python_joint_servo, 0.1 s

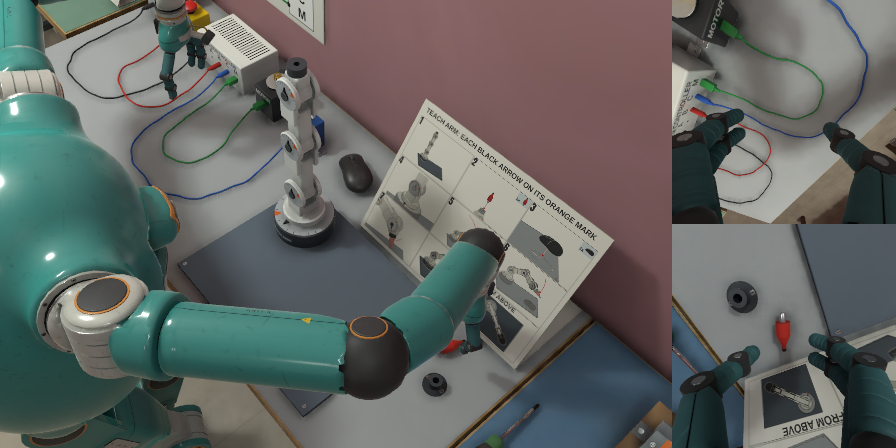R joints 104 64 -100 78 105 -68 -51, 572 -300 70, 0 0 -100, 11 99 0, 54, tips 0 -36 146, 12 35 147, -12 35 147. L joints 2 91 25 124 -84 98 -101, 327 420 169, -1 0 -100, -71 -70 1, 87, tips 0 53 146, 12 -52 147, -12 -52 147. Torso joints 442. Base. Camera 134 -728 1123, 26 55 -79, 90 -43 0
right.servo_j([1.814, 1.120, -1.742, 1.365, 1.825, -1.195, -0.897])
right.gripper.move(0.054)
right.move_thumb(0.000, -0.036, 0.146)
right.move_index(0.012, 0.035, 0.147)
right.move_middle(-0.012, 0.035, 0.147)
left.servo_j([0.033, 1.591, 0.444, 2.156, -1.458, 1.706, -1.758])
left.gripper.move(0.087)
left.move_thumb(0.000, 0.053, 0.146)
left.move_index(0.012, -0.052, 0.147)
left.move_middle(-0.012, -0.052, 0.147)
torso.move(0.442)
base.move(0.000, 0.000, 0.000)

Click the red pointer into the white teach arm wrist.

right.servo_j([1.809, 1.117, -1.742, 1.363, 1.822, -1.190, -0.896])
right.gripper.move(0.047)
right.move_thumb(0.000, -0.031, 0.146)
right.move_index(0.012, 0.030, 0.147)
right.move_middle(-0.012, 0.030, 0.147)
left.servo_j([0.033, 1.592, 0.443, 2.153, -1.459, 1.706, -1.761])
left.move_thumb(0.000, 0.053, 0.145)
